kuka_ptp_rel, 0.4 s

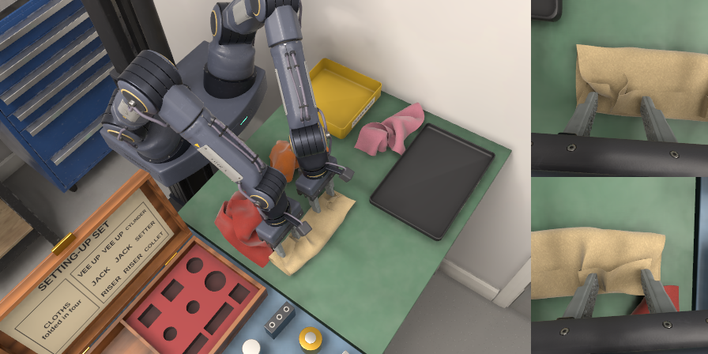R joints -16 42 -18 97 -15 34 14, 531 -186 35, 17 0 -99, 0 -100 0, 50. L joints -34 57 -8 82 -23 44 45, 530 -38 36, 17 0 -98, 0 -100 0, 50. Torso joints 525. Camera 889 -548 1091, -41 38 -83, 78 62 -10

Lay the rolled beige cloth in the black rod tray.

R: PTP_REL {A1 0.15, A2 -0.37, A3 0.48, A4 -2.57, A5 0.34, A6 2.89, A7 -0.64}
L: PTP_REL {A1 0.72, A2 -0.40, A3 0.50, A4 -2.60, A5 0.44, A6 2.69, A7 -1.58}
